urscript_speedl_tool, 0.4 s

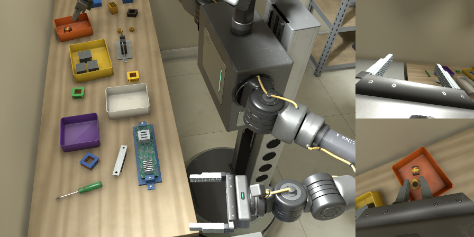R -511 950 1476, -59 81 -1, 0 0 100, 26. L 31 721 369, -100 7 4, 4 1 100, 110. Base. Camera 1049, -1 76 65, 100 1 0

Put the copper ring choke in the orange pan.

speedl(in_tool([0.005, 0.029, 0.019, -0.03, 0.00, 0.04]), a=5) # right
rq_move(254) # right
speedl(in_tool([0.000, 0.000, 0.000, 0.00, 0.00, 0.00]), a=5) # left
rq_move(0) # left
set_base([0.000, 0.000, 0.000])
